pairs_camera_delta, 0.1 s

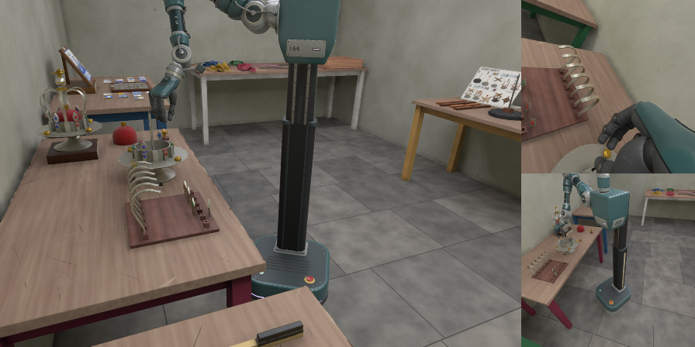R -329 -194 1211, -5 92 38, -50 30 -81, 15, tips 15 31 124, 24 62 125, 7 62 125, -10 40 66, -21 39 60. Base. Camera 1308, 3 -92 -40

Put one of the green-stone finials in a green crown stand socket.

position x=+21 y=+45 z=-28 rotation rx=+0.1 ry=+6.9 rz=+3.0 grip=-1 thumb thumb_x=+0 thumb_y=+0 thumb_z=+0 index index_x=+0 index_y=-1 index_z=+0 middle middle_x=+0 middle_y=+0 middle_z=+0 ring ring_x=+0 ring_y=+0 ring_z=+0 little little_x=+0 little_y=+0 little_z=+0 | base forward=+0 left=+0 turn_left=+0.0
